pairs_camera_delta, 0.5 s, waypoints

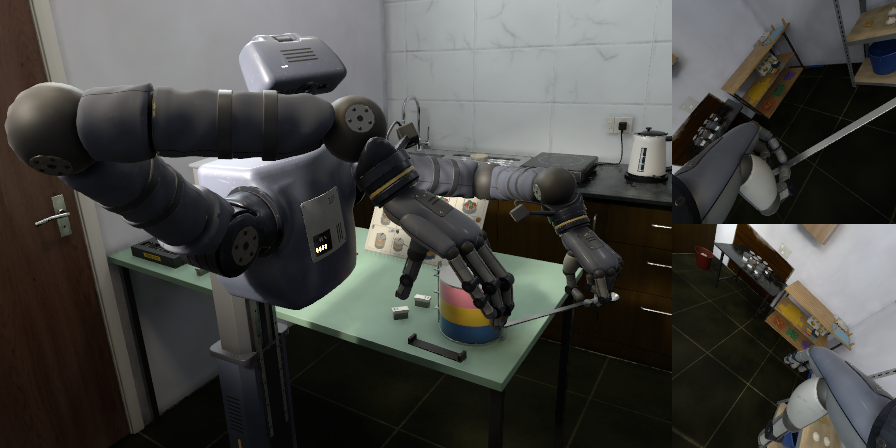R 131 86 626, 7 94 33, 85 11 -51, 96, tips 15 -12 123, 21 106 124, 4 106 125, -13 107 122, -28 104 102. L 445 146 978, 6 94 34, -43 -28 86, 0, tips 17 -35 106, 19 -54 108, 6 -45 65, -10 -42 58, -21 -41 53. Base. Camera 764, -7 -94 -33

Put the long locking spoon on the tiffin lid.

R: position x=+6 y=+1 z=+0 rotation rx=+0.0 ry=-0.1 rz=+0.3 thumb thumb_x=+0 thumb_y=+0 thumb_z=+0 | L: position x=+4 y=+2 z=+1 rotation rx=+0.0 ry=-0.1 rz=+0.3 thumb thumb_x=+1 thumb_y=-4 thumb_z=-1 index index_x=+0 index_y=+3 index_z=-2 middle middle_x=+0 middle_y=+0 middle_z=+0 ring ring_x=+0 ring_y=+1 ring_z=+1 little little_x=+0 little_y=+0 little_z=+0 | base forward=+56 left=+6 turn_left=+13.0
